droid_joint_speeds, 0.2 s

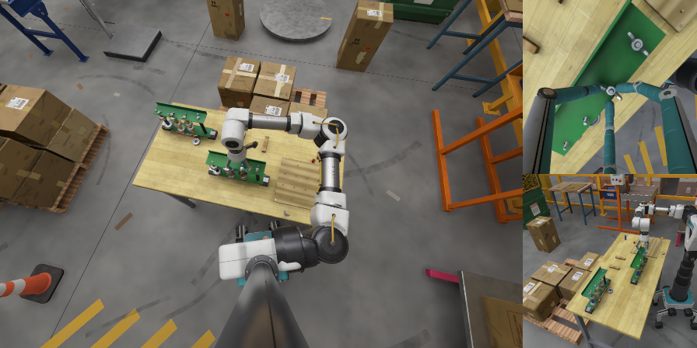R joints 92 21 -84 103 -88 95 95, 418 44 187, 1 1 -100, -97 24 0, 23, tips 0 -18 200, 15 9 199, -15 9 199. Torso joints 402. Base. Camera 46 -9 1041, 36 -5 -93, -13 -99 0

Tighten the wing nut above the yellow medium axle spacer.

[0.01, 0.00, -0.01, 0.02, 0.00, 0.01, 0.93, 0.87, 0.000, 0.000, 0.000, 0.000, 0.000, 0.000, 0.000, 0.000, 0.000, 0.000, 0.000, 0.000, 0.00]
